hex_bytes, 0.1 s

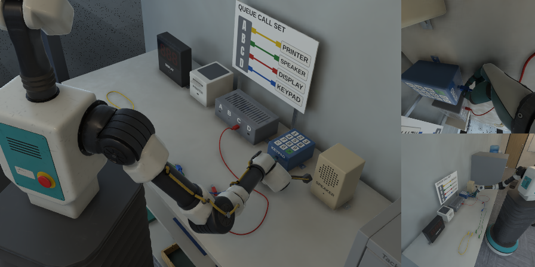R 263 1078 1099, 6 4 100, -3 100 -4, 0, tips 15 36 124, 16 58 125, 6 45 63, -10 43 56, -22 42 51. Base. Camera 1119, 0 65 76, 100 0 0

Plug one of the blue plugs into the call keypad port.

8197E581A7FA814826FFD80D8667C081A7A57B3800800800800800800800800800800800800
